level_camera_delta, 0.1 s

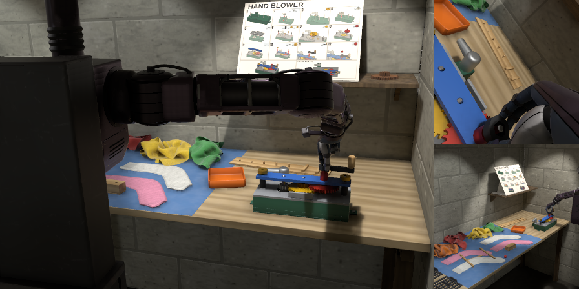R 294 438 1197, 9 100 1, 2 -1 100, 21, tips 14 18 104, 19 53 105, 5 50 105, -8 36 47, -18 35 43. Base. Camera 579, -1 29 96, 100 4 0

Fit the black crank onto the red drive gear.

R499502502500496500485t503524493i499484493m500494497r500500500l500500500 B500500500
